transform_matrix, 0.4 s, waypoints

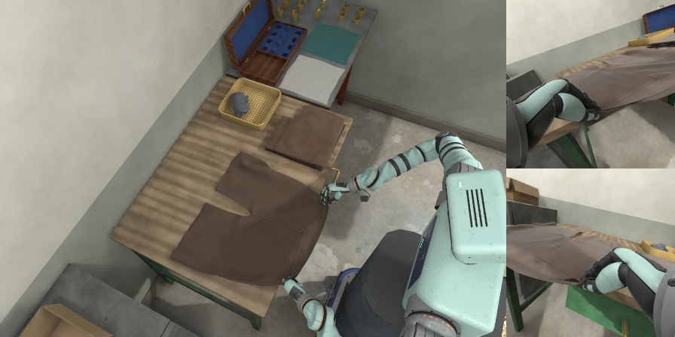R 402 -183 831, 19 59 -78, 97 1 24, 0, tips 8 32 104, 18 38 104, 2 42 107. L 400 143 831, 23 -50 -84, -97 -1 -26, 0, tips 11 -34 105, 18 -41 105, 3 -43 106. Base. Camera 325 449 2148, 27 -43 -86, -89 -45 -5
right matrix: -0.152 0.970 0.192 0.402 0.807 0.009 0.591 -0.183 0.571 0.245 -0.784 0.831; gripper: 0.000; thumb: 0.008 0.032 0.104; index: 0.018 0.038 0.104; middle: 0.002 0.042 0.107
left matrix: -0.120 -0.967 0.225 0.400 -0.866 -0.009 -0.501 0.143 0.486 -0.255 -0.836 0.831; gripper: 0.000; thumb: 0.011 -0.034 0.105; index: 0.018 -0.041 0.105; middle: 0.003 -0.043 0.106
base: 0.000 0.000 0.000

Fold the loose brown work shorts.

right matrix: -0.203 0.944 0.261 0.397 0.806 0.009 0.592 -0.185 0.556 0.331 -0.762 0.822; thumb: 0.018 0.065 0.086; index: 0.015 0.018 0.092; middle: 0.005 0.027 0.098
left matrix: -0.172 -0.933 0.315 0.396 -0.869 -0.007 -0.496 0.143 0.465 -0.359 -0.809 0.822; thumb: 0.018 -0.070 0.085; index: 0.014 -0.018 0.092; middle: 0.004 -0.029 0.098
